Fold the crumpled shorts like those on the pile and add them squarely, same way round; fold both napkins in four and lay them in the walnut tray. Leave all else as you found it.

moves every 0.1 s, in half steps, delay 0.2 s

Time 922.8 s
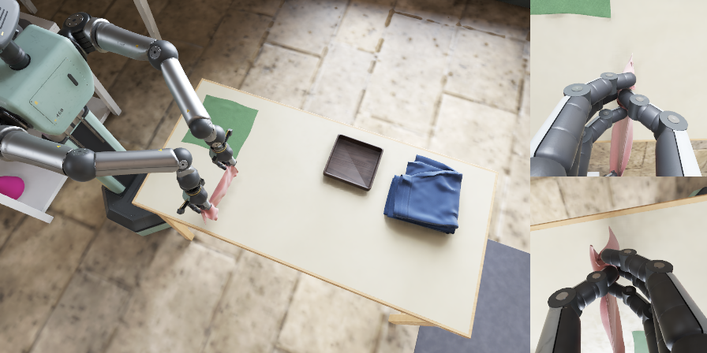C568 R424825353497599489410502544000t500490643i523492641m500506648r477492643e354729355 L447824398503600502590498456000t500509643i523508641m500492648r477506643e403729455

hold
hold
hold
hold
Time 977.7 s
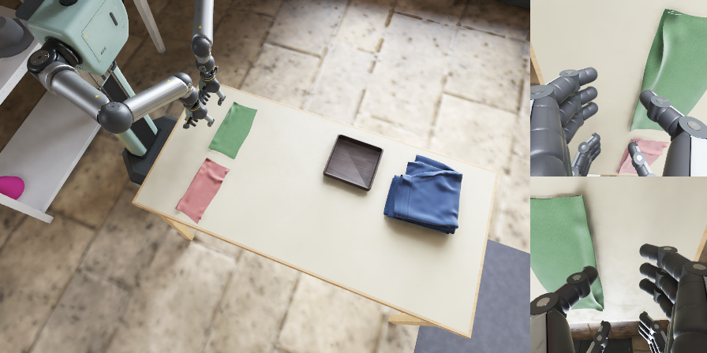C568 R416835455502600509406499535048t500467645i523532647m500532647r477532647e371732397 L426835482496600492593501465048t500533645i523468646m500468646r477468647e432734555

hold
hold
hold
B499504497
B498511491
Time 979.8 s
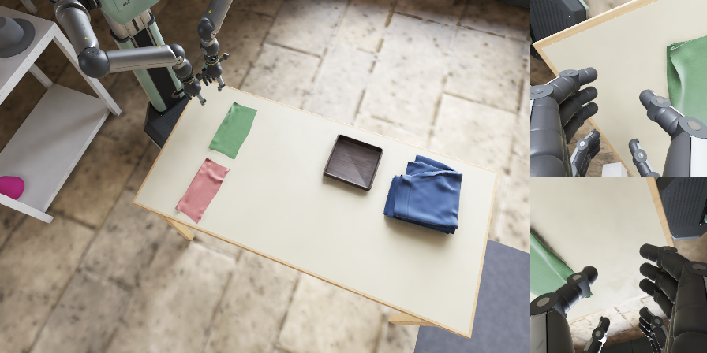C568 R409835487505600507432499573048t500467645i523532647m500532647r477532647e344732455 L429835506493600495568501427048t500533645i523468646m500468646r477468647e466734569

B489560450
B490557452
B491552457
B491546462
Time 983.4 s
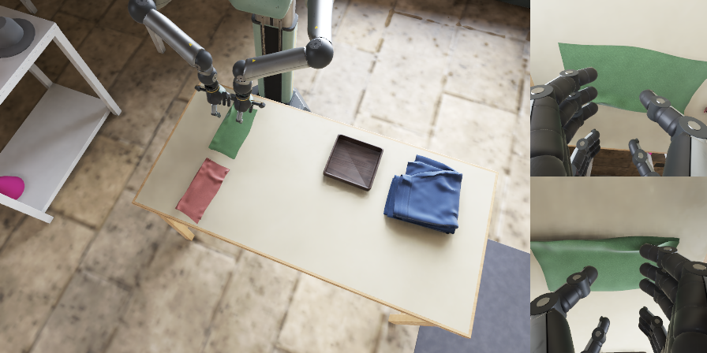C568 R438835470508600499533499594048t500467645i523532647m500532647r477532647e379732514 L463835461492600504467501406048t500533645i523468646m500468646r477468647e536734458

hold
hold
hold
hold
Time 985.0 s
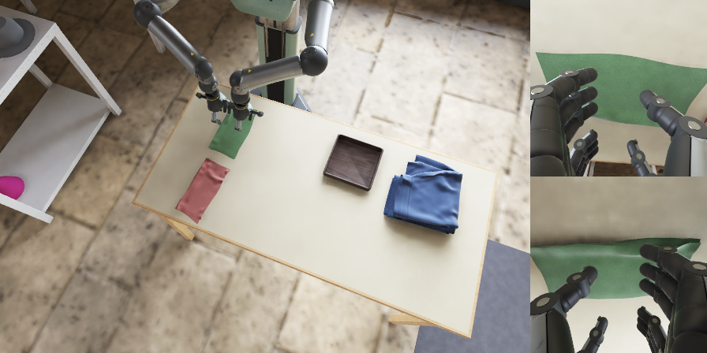C568 R438843466509600499535498594048t500467645i523532647m500532647r477532647e383737511 L462843456495600503465502406048t500533645i523468646m500468646r477468647e531738454

R499534498 L501532497
R500524500 L501524502
L501510502
L501502502
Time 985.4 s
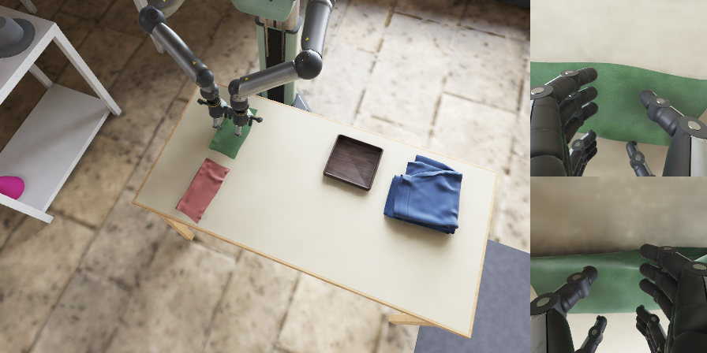C568 R437852464509600499535498594048t500467645i523532647m500532647r477532647e385743510 L461852454497600503465502406048t500533645i523468646m500468646r477468647e528744455

R501498502
hold
hold
hold
hold
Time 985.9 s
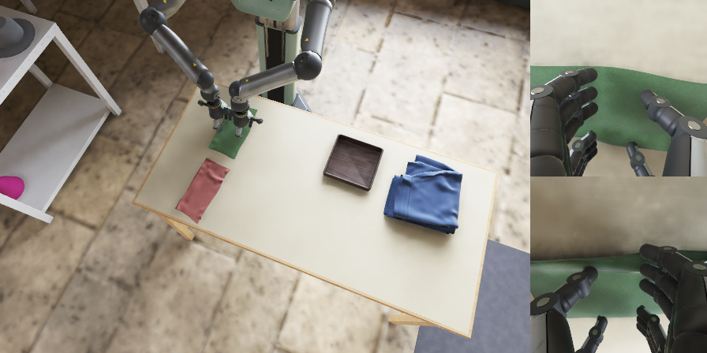C568 R437854464509600498535498594048t500467645i523532647m500532647r477532647e385744510 L462854454497600503465502406048t500534645i523468646m500468646r477468647e528745455

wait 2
R501500502
R500502500 L499502503
R501504502 L499506503
R501506502 L501506502
R501506502 L501506502
R501506502 L501506502
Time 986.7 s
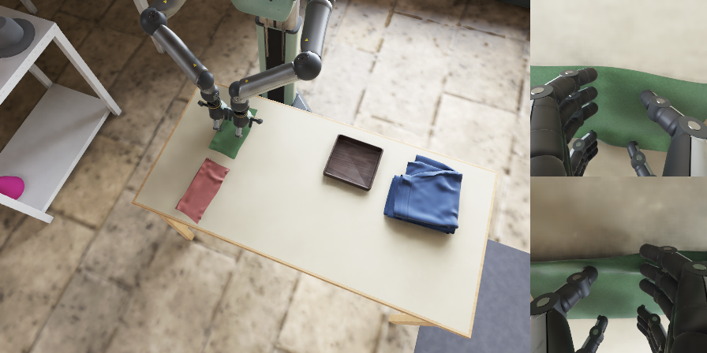C568 R437855464509600498535498594048t500467645i523532647m500532647r477532647e385744510 L461855454497600503465502406048t500534645i523468646m500468646r477468647e527746455

R501506502 L501506502
R502506503 L501504502
R502506503 L501504502
L501506502
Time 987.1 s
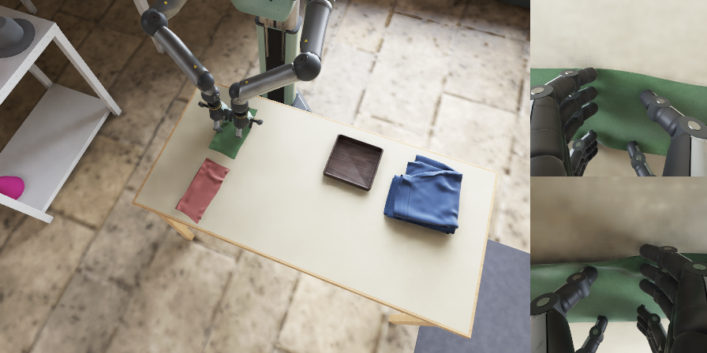C568 R437856464509600498535498594048t500467645i523532646m500532647r477532647e386745510 L461856454497600503466502406048t500533645i523468646m500468646r477468647e527747455

Ri500501501 L501506502
R501506502
hold
Li500500501m500500501
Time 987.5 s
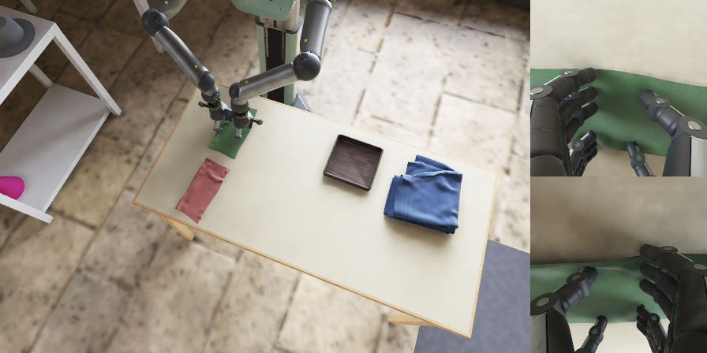C568 R437856464508600499535498594048t500466645i523531646m500532647r477532647e386746510 L461857454497600503466501406048t500533645i523468646m500468646r477468647e527747455

Ri500502501
Ri500502502
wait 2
Li500499501
Lt500501501
R501506502499500503500
L501506502499500498500
R501506502501500502500i500503501
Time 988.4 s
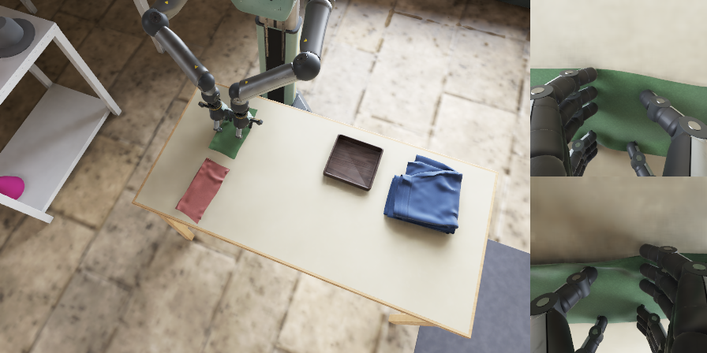C568 R437856464508600499535498594048t500466645i523531646m500532647r477532647e386746509 L461856454497600503466502406048t500533645i523468647m500468647r477468647e527747456

hold
hold
Lm500500499
Lt500502500
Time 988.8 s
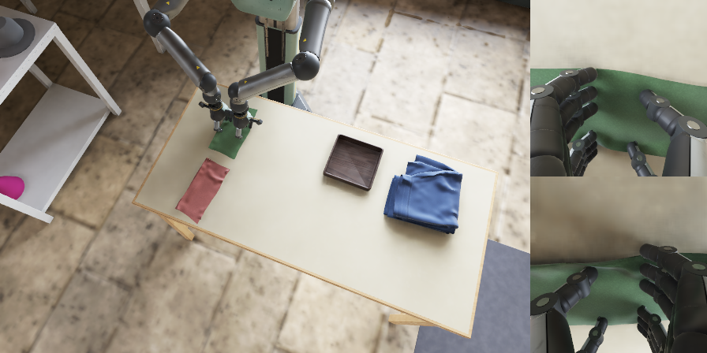C568 R437856464506600500535498594047t500467645i523532647m500532647r477532647e388746508 L461856454498600502465502406047t500533645i523468647m500468647r477468647e526747456

Rt500499501i500503501
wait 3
R502506503501500502500 Li500499500
Rt500498500
R502508503501500502500
Ri500503500 Lm500500501
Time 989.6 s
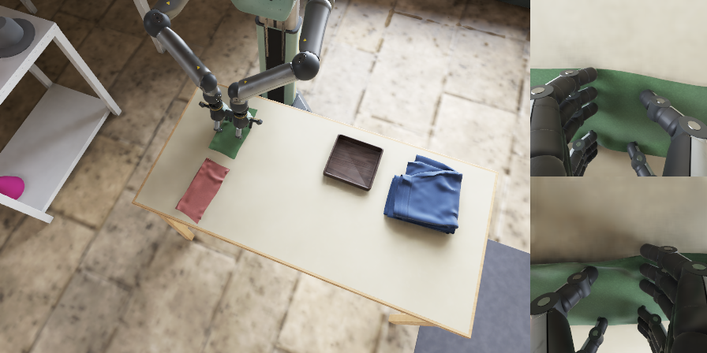C568 R437856464505600500535498594047t500467645i523532647m500532647r477532647e388745508 L461856454498600502465502406048t500533645i523468647m500468646r477468647e526747456

R502506503
hold
Rt500497501
hold
Lt500502501
hold
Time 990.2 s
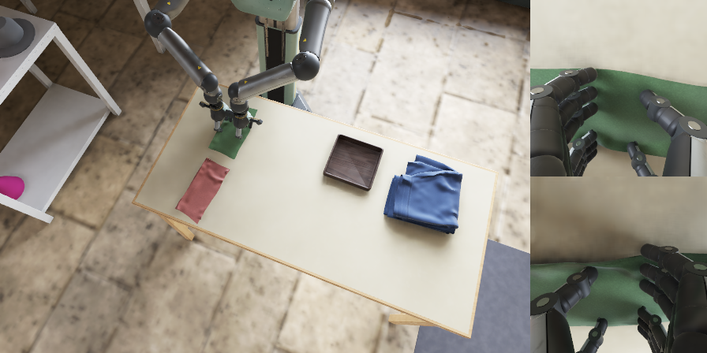C568 R438856464504600500535498594048t500467645i523533647m500532647r477532647e389745508 L461856454498600502465501406048t500533645i523468646m500468647r477468647e526747456

Ri500501501
R500506504500500500500
R500506504498500501500 Li500499501
Ri500501500
hold
Rt500499500
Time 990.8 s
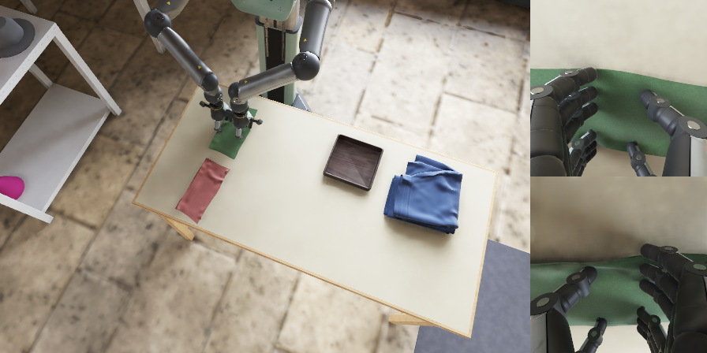C568 R438856464504600499535499594049t500466645i523532647m500532647r477532647e389745508 L461856454498600502465501406047t500533645i523468647m500468647r477468647e526747456

Lt500503500
Lm500499499
Rt500499500
Ri500501501
Lt500502500i500500501m500499500r500501499
Rt500504500i500497500m500496500r500496500 Lt500497500i500504500m500503501r500504500
Rt500505500i500495500m500495500r500495500 Lt500495500i500505500m500504501r500505500
Rt500505500r500495500 L501506502i500505500m500504500
Rt500505500m500495500r500495500 Lt500495500i500505500m500505500r500505500
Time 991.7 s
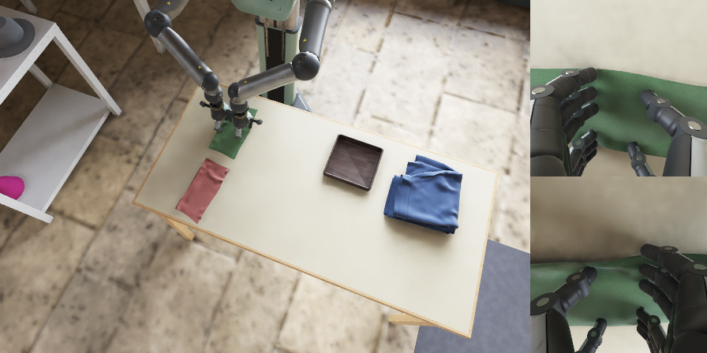C568 R438856464504600499535499594046t500466645i523532646m500530646r477530647e389745508 L461856454498600503466502406047t500533645i523469647m500469646r477470646e526747456

Rt500505500i500495500m500495500r500495500 Lt500495500i500505500m500505500r500505500
Rt500505500m500495500r500495500 Lt500495500i500505500m500505500r500505500
Rt500505500i500495500m500495500r500495500 Lt500495500i500505500m500505500r500505500
Rt500506500i500495500m500495500r500495500 Lt500495500i500505500m500505500r500505500
